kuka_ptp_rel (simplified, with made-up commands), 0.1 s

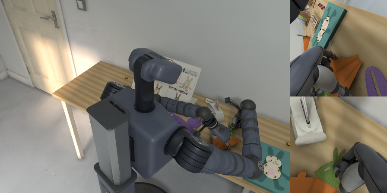R joints 52 29 -45 86 52 -91 30, 576 -155 13, -38 6 -92, 91 18 -37, 0, tips 21 44 80, 18 46 124, 6 44 74, -10 40 66, -23 39 60. L joints 53 3 -73 100 35 -71 -3, 442 -169 20, 33 5 -94, -14 99 0, 61, tips 16 5 125, 15 -98 126, 6 -43 73, -10 -40 65, -22 -39 58. Torso joints 581. Base. Camera -394 -475 987, 53 57 -63, 73 -68 0

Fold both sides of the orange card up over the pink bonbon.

R: PTP_REL {A1 0.01, A2 -0.02, A3 -0.01, A4 -0.08, A5 0.00, A6 0.02, A7 -0.03}
L: PTP_REL {A1 0.00, A2 0.00, A3 0.01, A4 -0.05, A5 0.03, A6 0.03, A7 -0.03}
L: GRIP(40.1)
L: SET_thumb({thumb_x -0.7, thumb_y -2.3, thumb_z 0.4})
L: SET_index({index_x -0.9, index_y 1.7, index_z -0.6})
L: SET_middle({middle_x 0.0, middle_y -0.1, middle_z -1.7})
L: SET_ring({ring_x 0.0, ring_y 0.0, ring_z -1.1})
